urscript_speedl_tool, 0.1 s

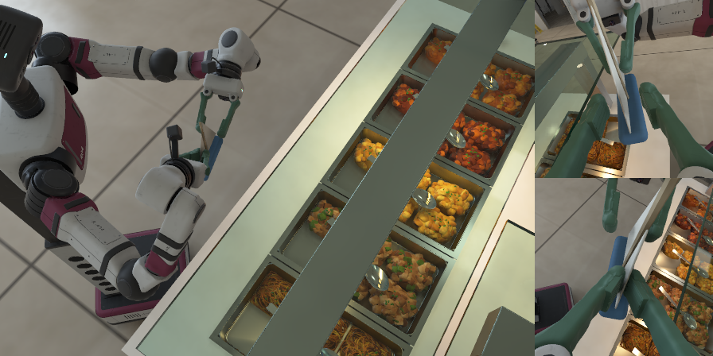R -155 847 525, 22 64 73, 96 0 -29, 0. L -135 844 598, -26 33 -91, -96 1 28, 35. Camera 954, -1 87 48, 100 1 0

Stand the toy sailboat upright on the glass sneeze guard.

speedl(in_tool([-0.023, 0.099, -0.048, -0.26, 0.00, 0.22]), a=5) # right
rq_move(255) # right
speedl(in_tool([-0.019, 0.001, -0.172, 0.04, -0.04, -0.03]), a=5) # left
rq_move(166) # left
